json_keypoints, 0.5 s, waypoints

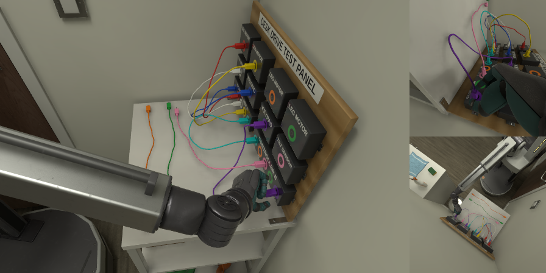R 877 146 93, 74 20 -64, -27 96 -1, 9, tips 15 28 122, 15 68 123, 6 36 87, -8 31 78, -18 32 70. Base. Camera 758 -191 644, -7 69 -72, 99 13 2
{"arm": {"points": [787.9, 122.0, 169.4, 880.8, 132.1, 92.8, 873.1, 160.0, 92.6], "thumb": [14.7, 28.0, 122.1], "index": [15.4, 67.6, 122.9], "middle": [6.2, 36.3, 87.0], "ring": [-8.3, 31.1, 77.9], "little": [-18.4, 32.3, 70.3]}, "base": [0.0, 0.0, 0.000]}

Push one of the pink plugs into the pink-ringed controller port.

{"arm": {"points": [794.2, 123.1, 169.9, 887.2, 133.1, 93.3, 879.6, 160.8, 93.1], "thumb": [14.8, 28.0, 122.1], "index": [15.2, 67.6, 122.8], "middle": [6.1, 36.3, 87.1], "ring": [-8.3, 31.4, 77.4], "little": [-17.7, 32.1, 70.7]}, "base": [0.1, 0.0, 0.000]}
